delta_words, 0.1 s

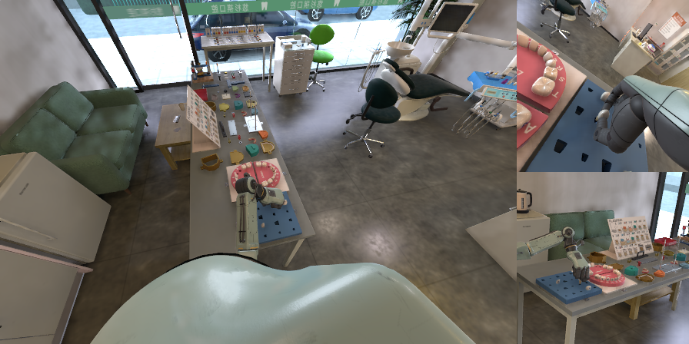R 70 813 434, 0 100 0, 98 0 18, 3, tips 22 39 128, 25 70 130, 8 53 80, -13 49 71. Base. Head -35 52. Camera 835, 0 78 62, 100 0 0

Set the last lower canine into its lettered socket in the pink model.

R up 20 away 24 tipnear 1 ccw 4 close 3t501508496i502491496m500500497r500501497 B500500500 E500500
